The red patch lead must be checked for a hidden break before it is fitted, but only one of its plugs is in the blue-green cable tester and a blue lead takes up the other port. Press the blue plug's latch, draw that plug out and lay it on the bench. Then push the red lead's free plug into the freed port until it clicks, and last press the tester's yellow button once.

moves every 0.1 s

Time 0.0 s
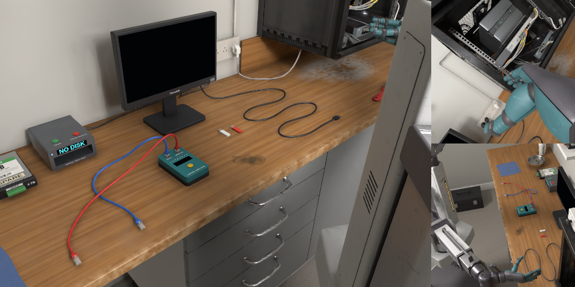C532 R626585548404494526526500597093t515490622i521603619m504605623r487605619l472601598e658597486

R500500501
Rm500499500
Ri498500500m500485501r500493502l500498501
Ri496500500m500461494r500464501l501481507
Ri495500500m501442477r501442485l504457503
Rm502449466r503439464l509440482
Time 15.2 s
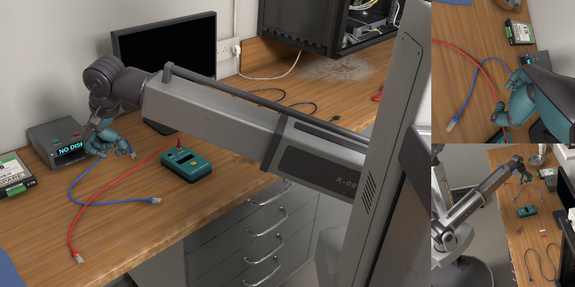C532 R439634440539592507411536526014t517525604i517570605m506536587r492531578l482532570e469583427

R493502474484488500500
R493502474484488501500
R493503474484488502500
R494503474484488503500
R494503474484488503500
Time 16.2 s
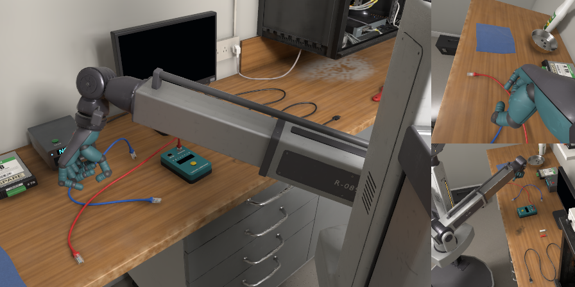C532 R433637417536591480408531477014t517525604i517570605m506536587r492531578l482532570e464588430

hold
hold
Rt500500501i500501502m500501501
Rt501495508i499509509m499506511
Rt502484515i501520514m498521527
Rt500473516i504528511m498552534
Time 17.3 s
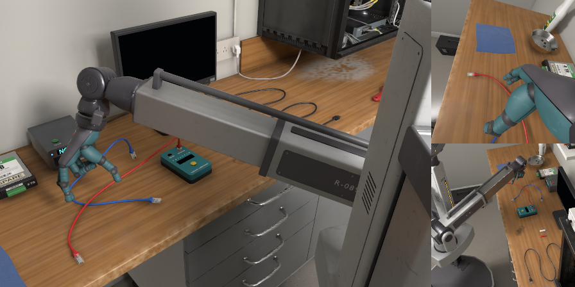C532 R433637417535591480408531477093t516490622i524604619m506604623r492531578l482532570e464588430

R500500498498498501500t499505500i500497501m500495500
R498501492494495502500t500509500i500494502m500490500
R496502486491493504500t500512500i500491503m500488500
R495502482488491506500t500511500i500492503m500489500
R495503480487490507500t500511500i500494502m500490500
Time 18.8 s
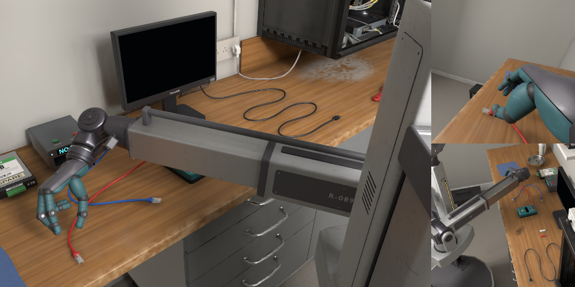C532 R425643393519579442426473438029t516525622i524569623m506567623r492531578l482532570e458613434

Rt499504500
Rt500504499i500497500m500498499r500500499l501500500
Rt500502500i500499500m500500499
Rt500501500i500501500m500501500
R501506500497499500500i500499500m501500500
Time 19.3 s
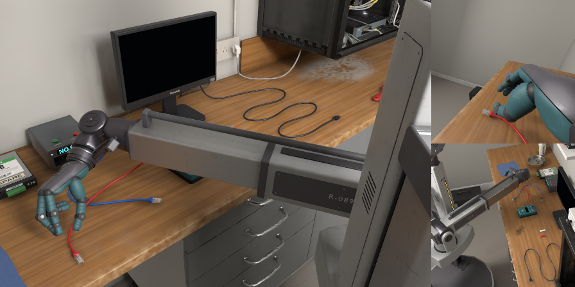C532 R425643393519578441427471438024t515528622i524567623m506567623r492531578l482532570e458615434

R503519499493498500500t500501500i500499500m500500501l500501501
R504526499492498500500i500499500m500499500
R504524499493499500500
R503519500496499500500
R502516500
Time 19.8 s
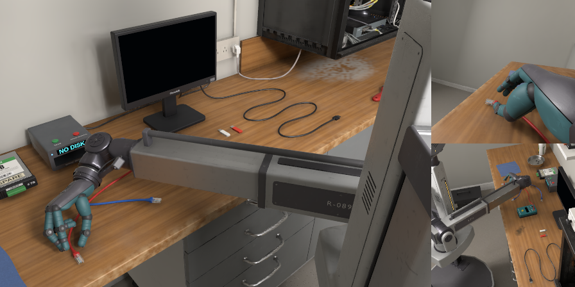C532 R426654392520572433428464440022t515529622i524566623m506566623r492531578l482532570e458628436

R501511501
hold
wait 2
Rt498502500i500495499m500497500
Rt498503500i500494499m500495500
Rt498503500
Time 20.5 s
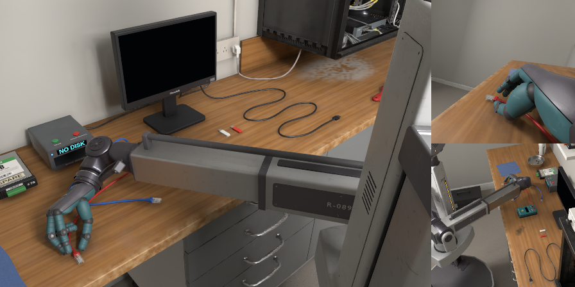C532 R426656392520572433428465440018t516531622i524563623m506565623r492531578l482532570e457631436

R501500500t499503500m500495500
Rt499503500i500499500m500495500
Rt499503500i500499500m500495500
Rt499503501m500495500
Rt499503500i500497499m500495500
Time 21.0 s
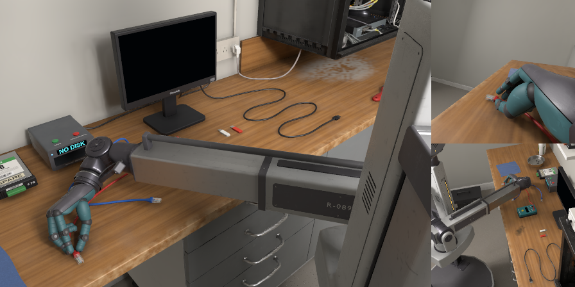C532 R426657392520572433428465440006t515537622i524559622m506556623r492531578l482532570e458631436

Rt500504500i500495499m500495500
Rt500505500i500497499m500499500
Ri500502501
Rt500499500i499500500
Ri500496499
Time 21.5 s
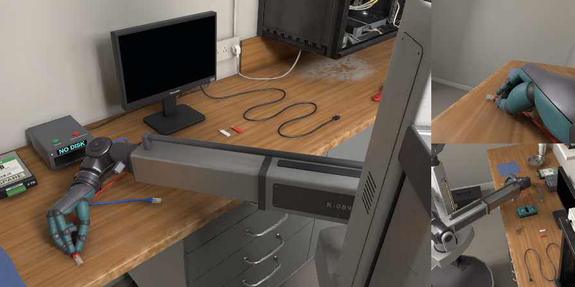C532 R426657392520572433428465440002t515540623i524557622m506555624r492531578l482532570e458631436

Ri500496499m500499499
Ri500496499
Ri500496499
Ri500496499
Rt500503499i499500500m500498499
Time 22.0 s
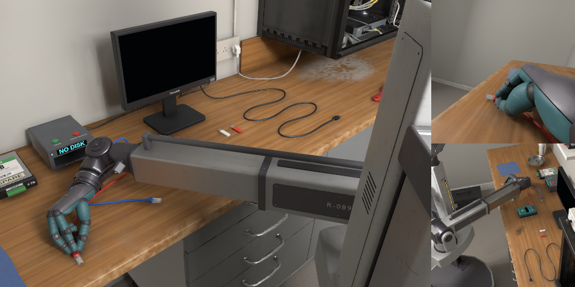C532 R426657392520572433428465440000t515538622i524550620m506555623r492531578l482532570e458631436

Rt500506498i499500500m500496499r500499497l501499498
Rr500499496l501499496
Ri500499500r500499496
Rr500499496l501500497
R501500501r500499496l501500498
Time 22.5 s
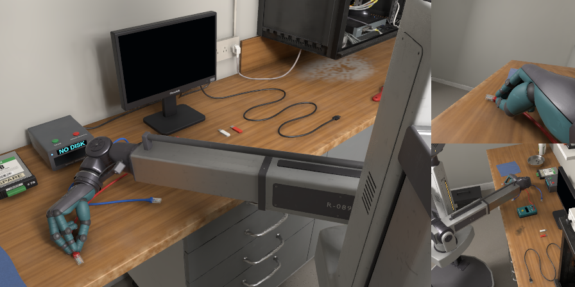C532 R426657392520572433428464440000t515540622i523551620m507554623r492530574l482531566e458631436

R501501501l501500498
Rr500500497
R501501501
hold
R501501500
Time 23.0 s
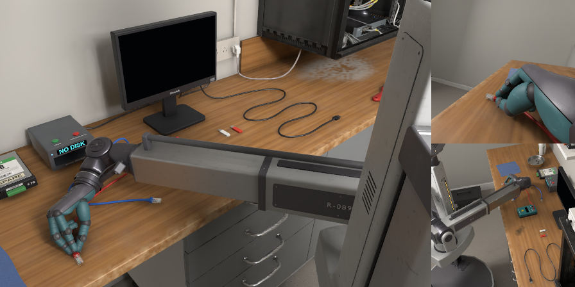C532 R426657392520572433429464440000t515540621i523551620m507555623r492530571l483531564e457632436

hold
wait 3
R511501493501501500500
R521500485502501501500
R529500480503502501500
R529500480504502501500
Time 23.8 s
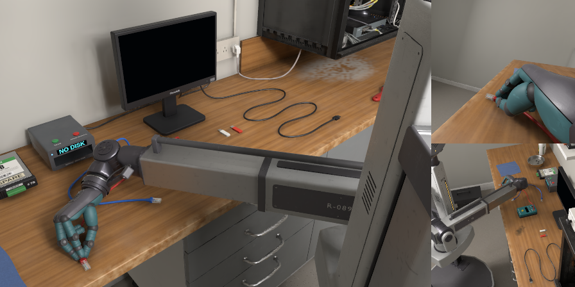C532 R432657387518574435428465440000t515541621i523551620m507555623r492530571l483531564e465630431

R529499480504502501500
R529499480503501501500
R529499480503501501500
R526500482503502502500
R519502488499501504500
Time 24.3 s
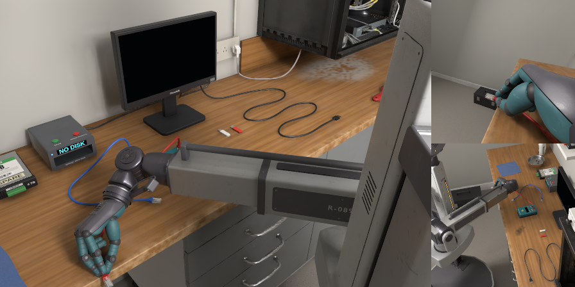C532 R446657377515578439427467440000t515540621i523551620m507555623r492530571l483531564e481628420

R511504495496500507500
R505506500494500508500
R503507501493500508500
R502505501495500505500
R501503501498500502500
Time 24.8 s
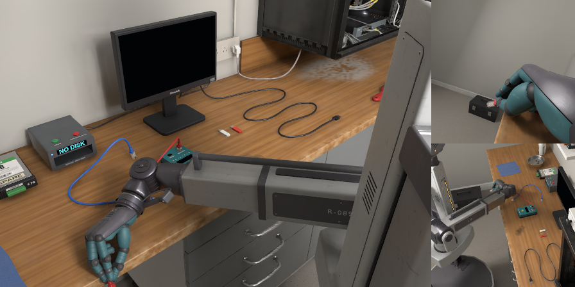C532 R448659375505573432431454444000t515541621i523551620m507554623r492530571l483531564e487634420

hold
hold
Ri501500500m499498499
Rt501500500i500503501m499501500r499500502l500500502
Rt500497500i501507502m500504500r499501503
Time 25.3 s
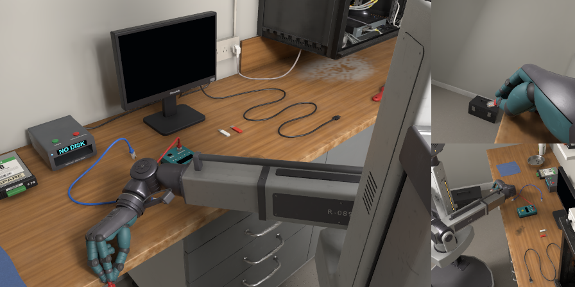C532 R449659375505573432431453444000t515541621i524551620m506554623r492530571l483531564e487635420

Rt500495501i501508502m500505500r499502505
Rt499494501i500506501m500504500r500501503l500501503
Rt498494502m500502500r500501503l500501504
Rt498496501r500500502l499502507
R501500501t498496501l500501504
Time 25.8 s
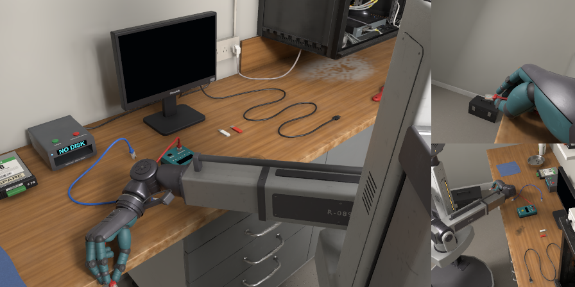C532 R448660375505573432431453444008t516536622i524559622m506559623r491531577l482532569e487635420

hold
Rt498500500i500505501m500499500
Rt499506498i500503501m500497499r500499498l501500499
Rt501516494i499497499m499492497r500499496l501499497
Rt503526487i498488497m499487494l501499496
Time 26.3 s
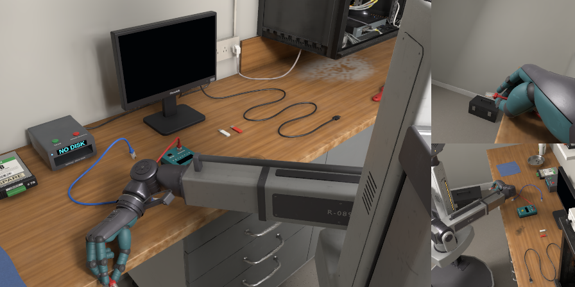C532 R449660375505573432431454444005t516540621i524563623m506557622r491531577l482532569e487635420

Rt503528485i498485496m499486493r500499496l501499496
Rt502522489i498488497m499489495r500499496l502499496
Rr500499496l502500496
Rr500499496l501500496
Rt502516493i499492498m500492497r500499496l501500496
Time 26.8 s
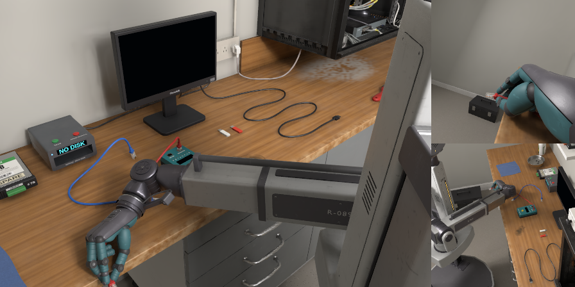C532 R449660375505573432431453444002t515541621i523561623m505555622r492529572l484531562e487635420

Rt501510496i500495499m501495498r500499496l500500498
hold
Rt501513495i499495499m500494497r500501498l500500502
R501493501t501514495i499494499m500492497r500501498
R501483501501501501500t501516493
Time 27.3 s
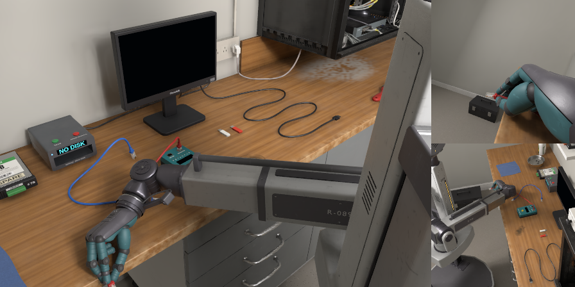C532 R448659375505573432431453444001t516541621i523559622m506556623r492529569l483531560e487635420

R501477503504504502500t501517493i499493498m500491496l500500501
R501476506509507503500t501518492i499493498m499490495r500500497
R501478508511509503500t501520491i499492498m499489495l501500500
R501481507510509504500
R501487505507506503500t502522489i498491497m500487494r500500497l501500499
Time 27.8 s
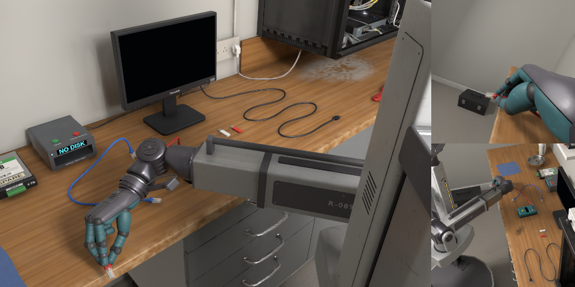C532 R448649378494582443427458446000t516542622i524557622m506556623r492529568l483531560e493621417

R501494503504503501500t502524488i498491497m499486493r500500497
Rt501520491i499494498m499488495
Rt500515494i499497499m499490496
Rt501516493r499500499l500500502
R503492502502502501500t501518492i499495499m499489495r499500500
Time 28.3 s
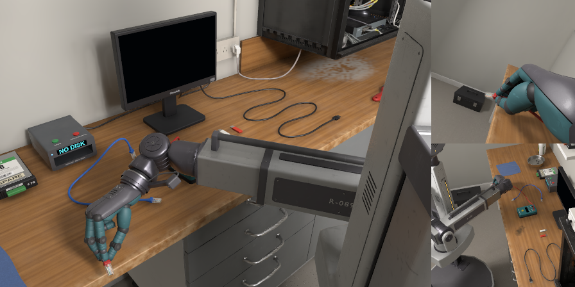C532 R448647379492584446426459447000t517542622i523556621m507556624r492529566l483531559e495618417

R505479506506505503500t501519491m498488494
R507468509509508505500t501518492m498488495r500500499
R508461513512510506500t501516493i499496499m499489495r500500499
R509461516513511506500t501518492i499496499m500488495
R510464520514511506500t501519491i499495498
